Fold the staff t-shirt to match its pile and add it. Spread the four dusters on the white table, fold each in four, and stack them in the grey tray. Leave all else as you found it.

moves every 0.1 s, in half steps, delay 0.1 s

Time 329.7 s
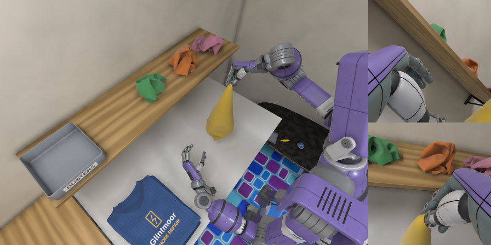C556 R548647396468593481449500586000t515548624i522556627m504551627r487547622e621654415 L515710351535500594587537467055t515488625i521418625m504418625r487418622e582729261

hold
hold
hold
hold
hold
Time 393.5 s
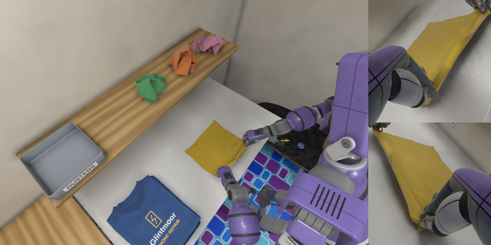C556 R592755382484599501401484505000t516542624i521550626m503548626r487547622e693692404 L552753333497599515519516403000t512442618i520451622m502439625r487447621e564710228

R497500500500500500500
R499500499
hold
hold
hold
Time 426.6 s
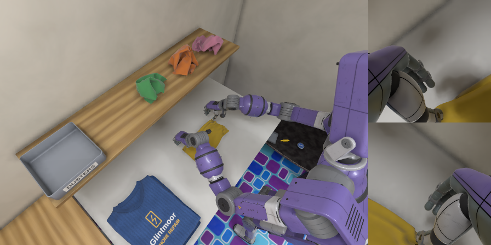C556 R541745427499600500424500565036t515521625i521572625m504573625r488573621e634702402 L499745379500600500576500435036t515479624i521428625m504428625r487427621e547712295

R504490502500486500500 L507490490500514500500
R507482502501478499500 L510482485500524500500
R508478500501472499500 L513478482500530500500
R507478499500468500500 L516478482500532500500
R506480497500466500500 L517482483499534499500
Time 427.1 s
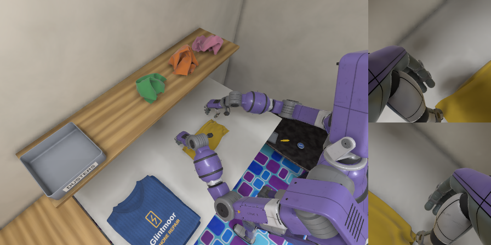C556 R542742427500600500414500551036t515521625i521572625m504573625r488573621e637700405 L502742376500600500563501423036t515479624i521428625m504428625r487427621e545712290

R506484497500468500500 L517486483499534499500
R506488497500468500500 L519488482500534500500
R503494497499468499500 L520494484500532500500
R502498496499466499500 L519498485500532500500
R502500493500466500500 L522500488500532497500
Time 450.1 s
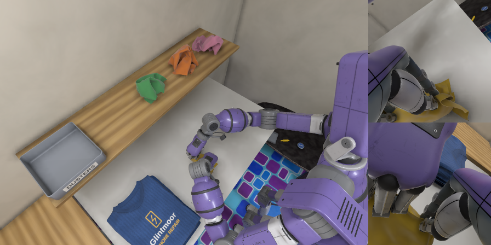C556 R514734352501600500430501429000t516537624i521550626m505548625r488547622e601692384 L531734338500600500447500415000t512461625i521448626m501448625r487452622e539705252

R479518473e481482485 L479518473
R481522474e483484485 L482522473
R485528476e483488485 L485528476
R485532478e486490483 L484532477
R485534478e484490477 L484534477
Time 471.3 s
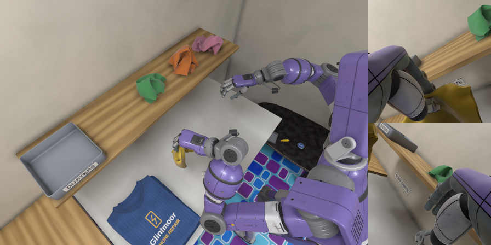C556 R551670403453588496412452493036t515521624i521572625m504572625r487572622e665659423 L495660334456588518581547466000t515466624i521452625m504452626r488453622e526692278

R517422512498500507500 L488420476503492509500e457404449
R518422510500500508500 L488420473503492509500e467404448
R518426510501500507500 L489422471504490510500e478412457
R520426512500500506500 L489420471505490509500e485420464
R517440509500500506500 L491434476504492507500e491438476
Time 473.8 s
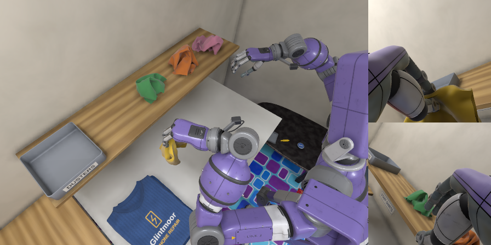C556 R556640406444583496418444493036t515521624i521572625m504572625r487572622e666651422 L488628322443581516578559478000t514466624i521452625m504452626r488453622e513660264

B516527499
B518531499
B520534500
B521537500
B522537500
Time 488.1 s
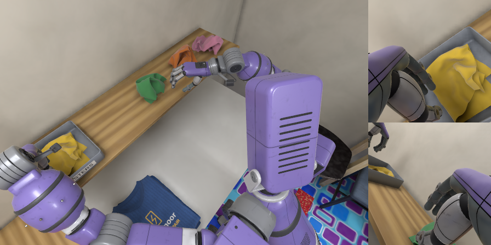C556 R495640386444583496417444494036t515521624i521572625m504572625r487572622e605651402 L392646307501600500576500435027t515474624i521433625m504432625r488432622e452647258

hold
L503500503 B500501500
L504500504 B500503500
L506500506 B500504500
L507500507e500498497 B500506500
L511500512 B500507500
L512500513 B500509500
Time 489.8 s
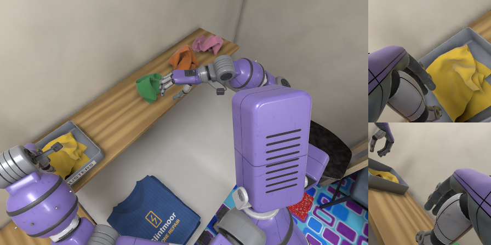C556 R485640375444583496417444494036t515521624i521572625m504572625r487572622e595650391 L392646308500600500576500435027t515474624i521433625m504432625r488432622e442650251

L525500526 B501517501
L523500527 B501517500
L523500527 B500518500
L525500526 B500518500
L522502523 B501517500
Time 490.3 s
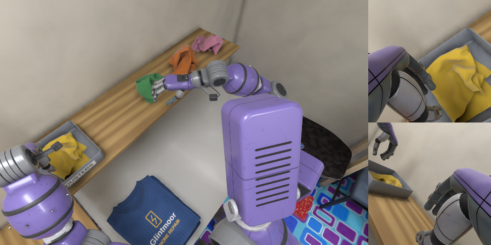C556 R478640368444583496417444494036t515521624i521572625m504572625r487572622e589650384 L392645308500600500576500435027t515474624i521433625m504432625r488432622e437651248

L523500525500502500500 B501516500
L522500526 B501516501
L521500525 B500515501
L519500520 B500514500
L519500520 B500513500
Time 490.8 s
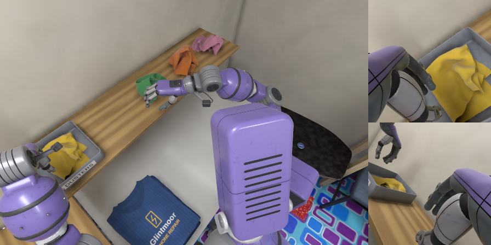C556 R472640362444583496417444493036t515521624i521572625m504572625r487572622e583650378 L392646308500600500576500435027t515474624i521433625m504432625r488432622e432651246

L519498520 B501513500
L515500519 B501512500
L512500516 B501510500
L511500512 B500508500
L514498512 B500507500
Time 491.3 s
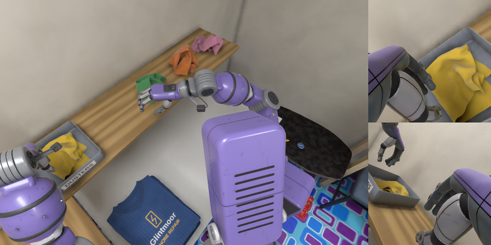C556 R468640357444583496417444493036t515521624i521572625m504572625r487572622e578650373 L392646308500600500576500435027t515474624i521433625m504432625r488432622e428651244

L510500510 B500506500
L506500506 B500505501
L501502504
B500501500
hold
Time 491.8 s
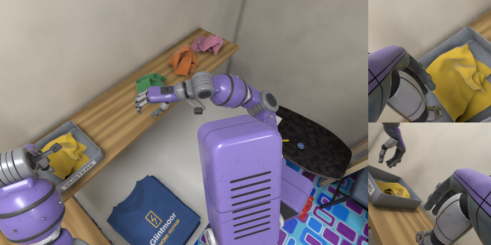C556 R466640355444583496417444493036t515521624i521572625m504572625r487572622e576650371 L392646307500600500576500435027t515474624i521433625m504432625r488432622e427651243

hold
hold
R488500490500498494500
R474502481502498490500
R456504468503496483500
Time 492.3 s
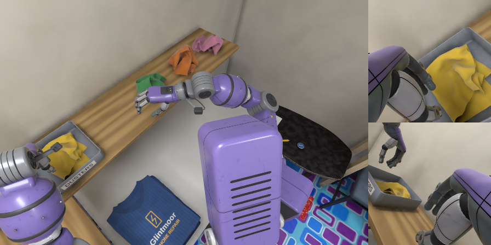C556 R465640354445583495417445493036t515521624i521572625m504572625r487572622e575650371 L392646308500600500576500435027t515474624i521433625m504432625r488432622e427651244

R444506462503494477500
R437504455503494475500
R437506455503494475500
R439504453503494475500
R440506455505494476500e412460474
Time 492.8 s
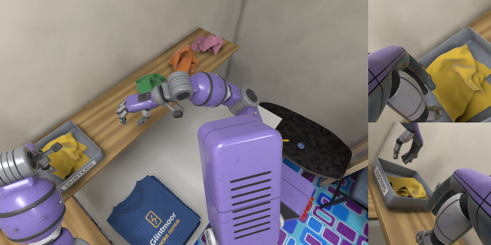C556 R452641345462593495408462488036t515521624i521572625m504572625r487572622e553644371 L392646308500600500576500435027t515474624i521433625m504432625r488432622e427651244

R437506455505494476500e413458467
R440506457505494476500
R449504463503494480500
R464502474502496487500
R482502487502498493500
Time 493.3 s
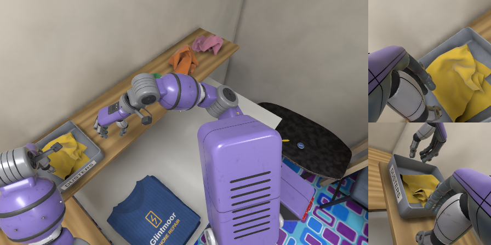C556 R438643334483599497403483481036t515521624i521572625m504572625r487572622e531635362 L392646308500600500576500435027t515474624i521433625m504432625r488432622e427652244

hold
hold
hold
L505506511503504503500t500503500i500496500m500497500r500496500
L511512526504508504500t500504500i500495500m500495500r500495500
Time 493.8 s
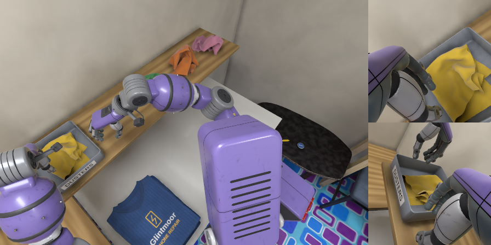C556 R436643332487599497403486480036t515521624i521572625m504572625r487572622e528634360 L392646308500600500576500435027t515474624i521433625m504432625r488432622e427652244

L517522541508512509500m500496500
L520526547510514510500
L519530543512516510500
L516528534512518510500
L513532526511514509500
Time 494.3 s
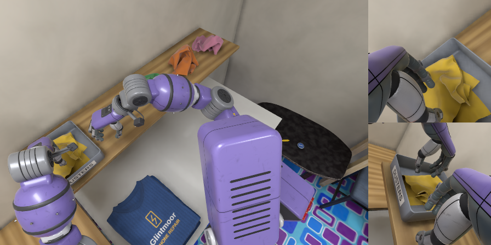C556 R436643332486599497403486480036t515521624i521572625m504572625r487572622e528634360 L396651318494600507568510427035t515478624i521428625m504428625r488427622e428658245

L511530520507510507500
L507530516506506506500
L505530514506504503500
L504526507504502502500
L501518501504502502500
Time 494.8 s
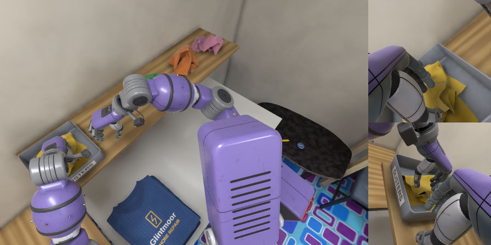C556 R436643332486599497403486480036t515521624i521572625m504572625r487572622e528634360 L398659323488598515560519423035t515478624i521428625m504428625r488427622e428667244

L500508500
hold
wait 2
L500502500
L500504500
L499508501
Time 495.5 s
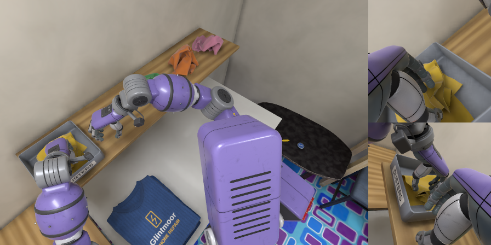C556 R436643332486599497403486480036t515521624i521572625m504572625r487572622e528634360 L398661324488598517560521422035t515478624i521428625m504428625r488427622e429670242

L499508501
L499510501
L500510500
L500510500
L499510501
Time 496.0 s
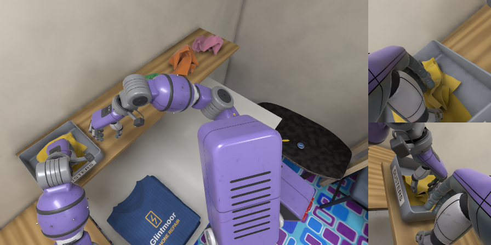C556 R436643332486599497403486480036t515521624i521572625m504572625r487572622e528634360 L398663324488598517560521423035t515478624i521428625m504428625r488427622e429671242

L499508501
L500506500
hold
hold
hold
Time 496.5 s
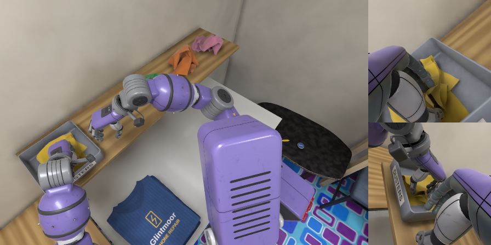C556 R436643332486599497403486480036t515521624i521572625m504572625r487572622e528634360 L398665324488598517560521423035t515478624i521428625m504428625r488427622e429672242

L499500501t500495500i500505500m500505500r500506500
L497500503
Li500505500m500505500r500506500
L499498501t500497500i500505500m500505500r500506500
L499498501t500497500i500505500m500505500r500506500
L497500503t500497500i500505500m500505500r500506500
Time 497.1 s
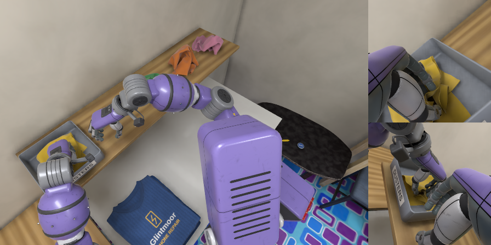C556 R436643332486599497403486480036t515521624i521572625m504572625r487572622e528634360 L398665324488598517560521422023t515473624i521435625m504435625r488435622e429672242

L498500504t500496500i500505500m500505500r500506500
Lt500496500i500505500m500505500r500506500
L499500501t500496500i500506500m500505500r500506500
L497500503t500496500i500506500m500505500r500506499
L497500503t500496500i500506500m500505500r500506499
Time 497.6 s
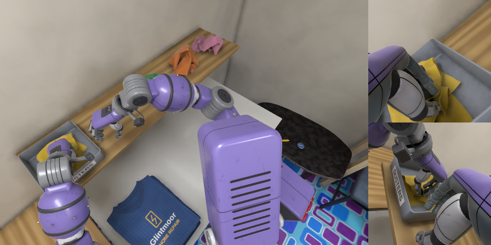C556 R436643332486599497403486480036t515521624i521572625m504572625r487572622e528634360 L397665325488598517560521422009t515467624i521443626m504443625r488445622e429672242

Lt500496500i500506500m500505500r500506500
L499500501t500496500i500506499m500505500
Lt500496500i500506498m500505500r500504500
Lt500495500m500506500
Lt500493500
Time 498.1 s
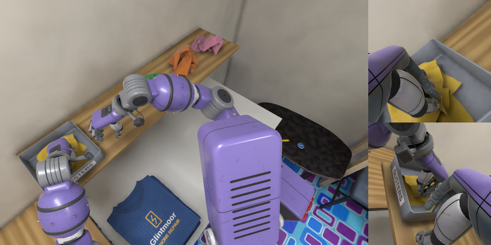C556 R436643332486599497403486480036t515521624i521572625m504572625r487572622e528634360 L397665325488598517560521423000t515464625i521450625m504449626r488452622e429671243

Lt500492499
Lt502480493i499509497m500507496
Lt504466483i498518492m501511493
Lt506456473i497525486m502515491
Li497526486m502514492
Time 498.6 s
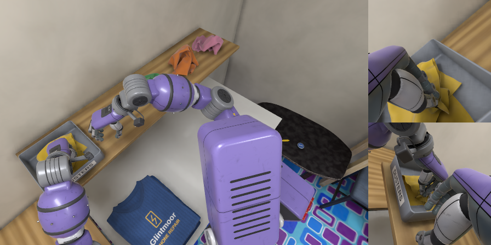C556 R436643332486599497403486480036t515521624i521572625m504572625r487572622e528634360 L397665325488598517560521422000t515458624i521451625m504453625r488453622e429671243

hold
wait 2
L501496499
L500492497
L499486496
L497482494499502501500
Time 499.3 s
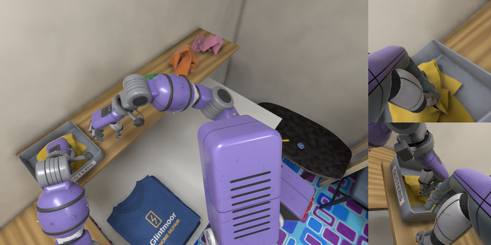C556 R436643332486599497403486480036t515521624i521572625m504572625r487572622e528634360 L397664325488598517560521423000t514456623i521451625m504453626r488453622e429671243

L497480491
L496478490
L496478490
L493476490500502500500
L490476487501504501500
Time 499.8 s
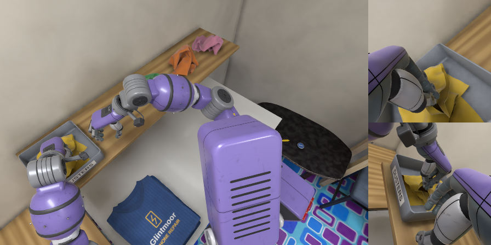C556 R436643332486599497403486480036t515521624i521572625m504572625r487572622e528634360 L396658323487598516559521422000t514456623i521451625m504453626r488453622e428668243

L489476483503506503500
L488474481503506503500
L486472480504506502500
L486476483503506500500
L489484488
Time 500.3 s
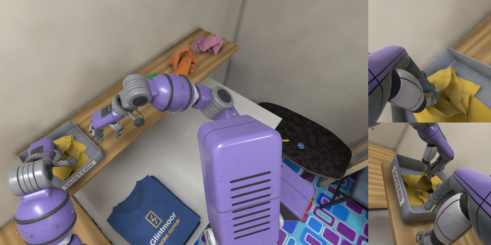C556 R436643332486599497403486480036t515521624i521572625m504572625r487572622e528634360 L393652319487597520554524420000t514455623i521451625m504453626r488453622e427665241

L494490494500502500500
hold
hold
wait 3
R492500497 L497496494501502501500
R482500492500498497500 L493490487501506501500
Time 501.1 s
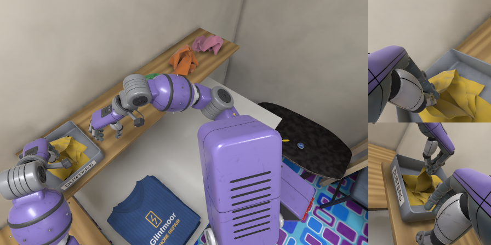C556 R436643332486599497403486480036t515521624i521572625m504572625r487572622e528634360 L392650317487597520553524419000t514455623i521451625m504453626r488453622e427663240

R471502487500496497500 L486484480503508503500
R464504482500496497500 L484480474504510502500
R461508482502494496500 L482480473504512502500
R461508482502494496500 L484480471504512502500
R461510482502494496500 L484484471506512503500
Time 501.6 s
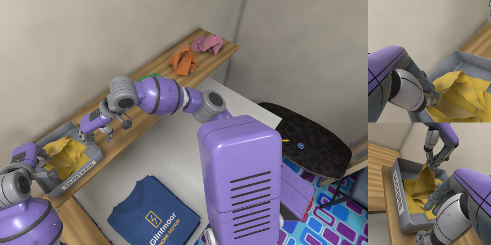C556 R428644329490599497403490476036t515521624i521572625m504572625r487572622e520633355 L388645312487596524546527415000t514455623i521451625m504453626r488453622e426662237

R464510482 L484486471506510503500
R464512482502496496500 L484488471503510503500
R464512485503494494500 L482488473501510501500
R464514485503494494500 L481490471503512500500
R464518485503494494500 L482492470504512502500
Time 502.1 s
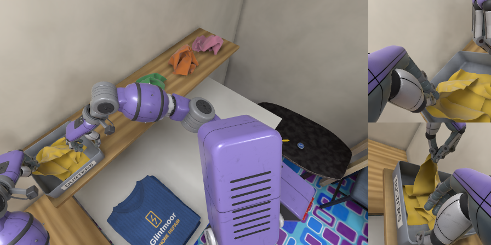C556 R418647324494600498404494471036t515521624i521572625m504572625r487572622e510632346 L384642305488595528537531412000t514455623i521451625m504453626r488453622e425660232

R464520485503496494500 L484492471504510502500
R465520486503496494500e469488453 L484494471504510502500
R472518488502496496500e476488460 L486496477504508502500
R479514492e482490470 L489498483501506501500
R489508497501498499500
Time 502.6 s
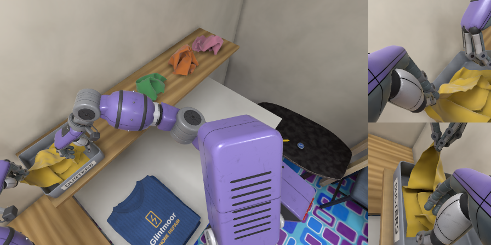C556 R410652321500600499405499467036t515521624i521572625m504572625r487572622e502630334 L380640298489594533529534411000t514455623i521451625m504453626r488453622e424659228

R497500500
R500504500 L500504500
hold
hold
hold
hold
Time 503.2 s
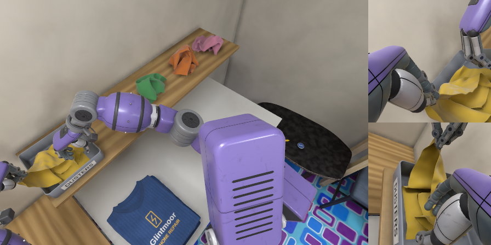C556 R409653321500600500406500467036t515521624i521572625m504572625r487572622e500630332 L379640297489594532528534410000t514455623i521451625m504453626r488453622e425659227

R501498499
hold
hold
hold
L496496496503502500500
L489492491
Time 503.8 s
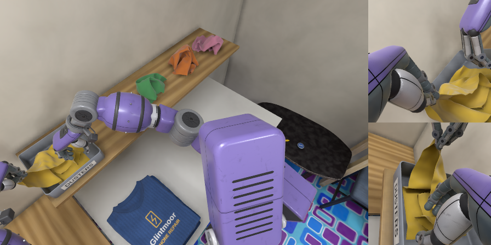C556 R409652320500600500406500467036t515521624i521572625m504572625r487572622e500629332 L379640297489594532528534410000t514455623i521451625m504453626r488453622e425659227

L482486484503504500500
L478484480504504502500
L475482477504504502500
L475482477504504502500
L475482477506506500500
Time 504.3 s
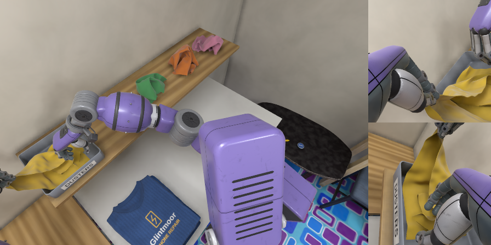C556 R409652320500600500406500467036t515521624i521572625m504572625r487572622e500629332 L374636293490593536524537411000t514455623i521451625m504453626r488453622e424655227

L475482480506506500500
L481486483504504502500
L486490488
L493494493501500501500
hold
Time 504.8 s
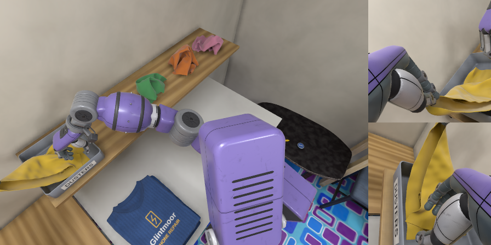C556 R409652320500600500406500467036t515521624i521572625m504572625r487572622e500629332 L369633288491591540521541411000t514455623i521451625m504453626r488453622e424650226

hold
hold
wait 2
R493506498499500501500
R485514495497500506500
R475522491496500510500e500508503
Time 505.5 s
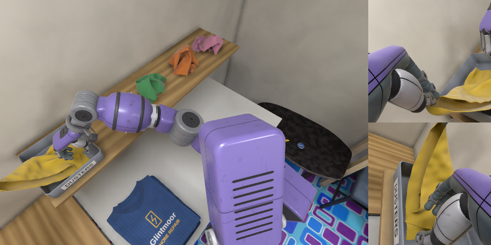C556 R409653320499600500406499467036t515521624i521572625m504572625r487572622e500630332 L369633288491591540521541411000t514455623i521451625m504453626r488453622e424649226

R471526489495500513500e503506506
R473526489497500514500e501508510
R479528492495500513500e504518516
R482524495494500511500e505516514
R486524497497500508500e501512510
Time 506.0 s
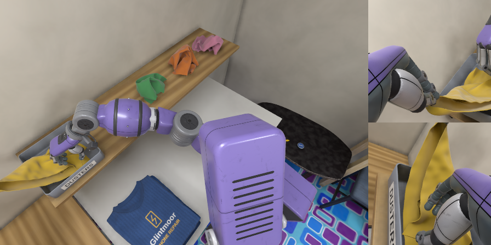C556 R402659318489599496406489467036t515521624i521572625m504572625r487572622e500633333 L369633288491591540521541411000t514455623i521451625m504453626r488453622e424649226

R489522497498500507500e503508509
R492520497e501508504
R494518497497500503500e503512506
R496512498
R499506501
